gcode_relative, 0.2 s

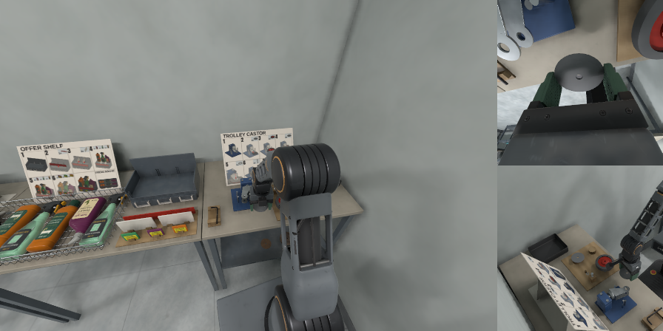R 455 -49 908, 0 0 -100, -22 -98 0, 70. Base. Camera 22 142 1527, 74 -23 -63, -30 -96 0

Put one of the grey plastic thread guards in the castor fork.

G91 G1 X3.3 Y20.7 Z-4.9 A0.0 B0.0 C0.0 S67.4
